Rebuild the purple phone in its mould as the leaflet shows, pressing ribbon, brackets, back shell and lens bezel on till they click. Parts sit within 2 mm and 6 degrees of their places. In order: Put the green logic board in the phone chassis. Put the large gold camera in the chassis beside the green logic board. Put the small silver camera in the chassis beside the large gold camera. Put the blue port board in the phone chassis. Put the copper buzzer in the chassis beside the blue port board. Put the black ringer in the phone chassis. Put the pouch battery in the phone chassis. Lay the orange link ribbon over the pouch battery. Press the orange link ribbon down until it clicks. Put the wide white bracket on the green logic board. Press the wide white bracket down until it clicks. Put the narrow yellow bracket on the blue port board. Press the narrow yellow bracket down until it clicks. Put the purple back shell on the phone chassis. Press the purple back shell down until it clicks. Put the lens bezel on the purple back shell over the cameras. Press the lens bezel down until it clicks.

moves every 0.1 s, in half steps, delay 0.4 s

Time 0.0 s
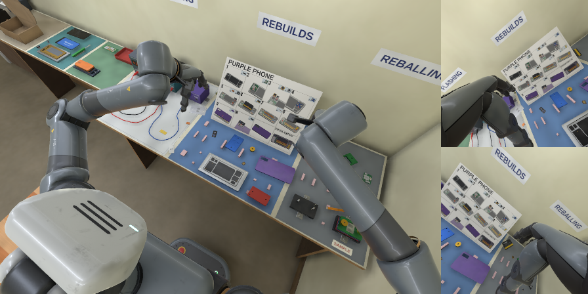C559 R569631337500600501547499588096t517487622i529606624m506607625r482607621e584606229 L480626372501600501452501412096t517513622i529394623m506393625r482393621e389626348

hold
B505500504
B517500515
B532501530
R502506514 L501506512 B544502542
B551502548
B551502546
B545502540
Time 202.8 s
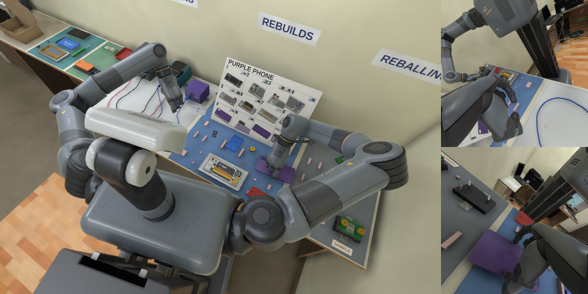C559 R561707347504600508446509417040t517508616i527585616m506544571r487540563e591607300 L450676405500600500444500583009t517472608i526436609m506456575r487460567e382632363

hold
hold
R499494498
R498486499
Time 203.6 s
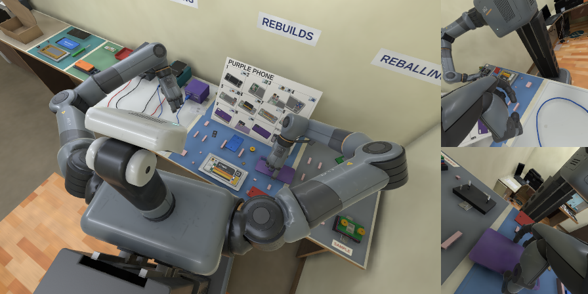C559 R561707347504600508446509416040t517509615i527587615m506544566r487541559e591607300 L450677405500600500444500583009t517472608i526436609m506456575r487460567e382632363

R423482497496504501500
R410486497496504501500
R404490496497504503500
R406494496497504503500
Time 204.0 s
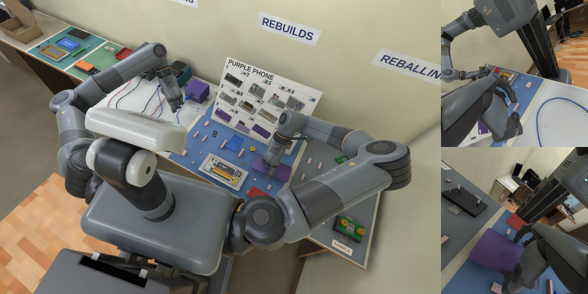C559 R554701347504600508445509417040t517509615i527587615m506544566r487541559e590605299 L450676405500600500444500583009t517472608i526436609m506456575r487460567e382632363

R406498496497504503500e471502547
R406502498495504503500
R406508496
R410512497496504501500
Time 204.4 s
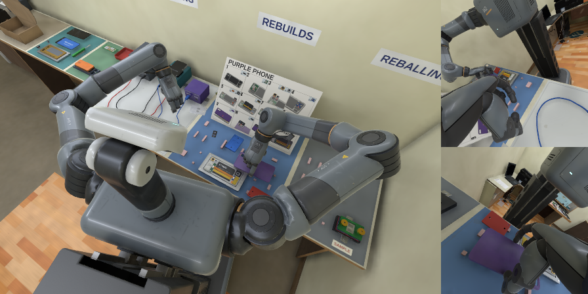C559 R535698346503600505442506419040t517509615i527587615m506544566r487541559e587605305 L450677405500600500444500583009t517472608i526436609m506456575r487460567e382632363

R429514496
R450516499499502502500
R473514499
R489510499
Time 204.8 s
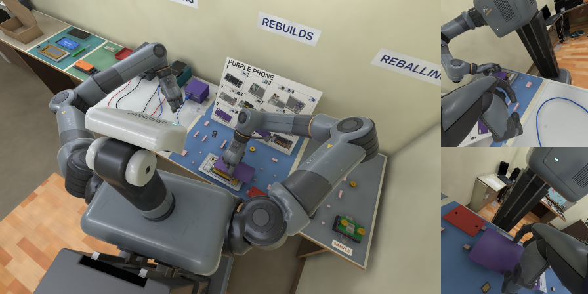C559 R514700345502600501440502420040t517509615i527587615m506544566r487541559e581606316 L450677406500600500444500583009t517472608i526436609m506456575r487460567e382632363

R498506499
hold
hold
hold
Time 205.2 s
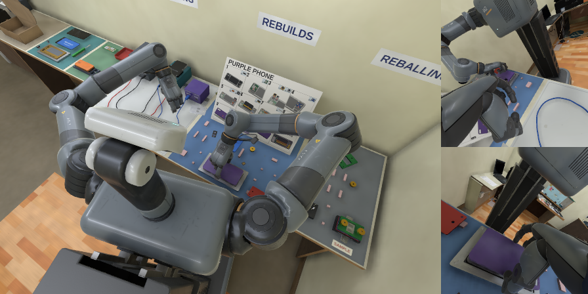C559 R504703345502600500439501421040t517509615i527587615m506544566r487541559e575609323 L450677406500600500444500583009t517472608i526436609m506456575r487460567e382632363

hold
R502500501
R505502503
R505506503
R505508503
R502508501
